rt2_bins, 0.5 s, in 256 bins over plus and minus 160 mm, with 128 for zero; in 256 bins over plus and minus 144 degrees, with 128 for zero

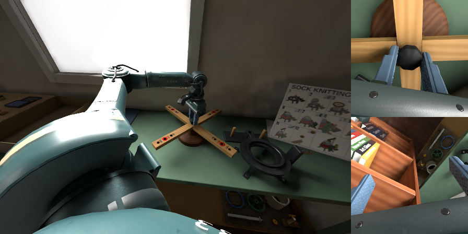R 398 -257 405, 0 0 -100, 0 100 0, 110. L 447 390 112, 0 0 -100, 25 97 0, 33. Base. Head 52 36. Camera 83 69 480, 49 64 -59, 79 -61 0

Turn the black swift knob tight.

0 128 128 128 128 128 128 0 127 128 128 128 128 144 144 128 128 128 128 128
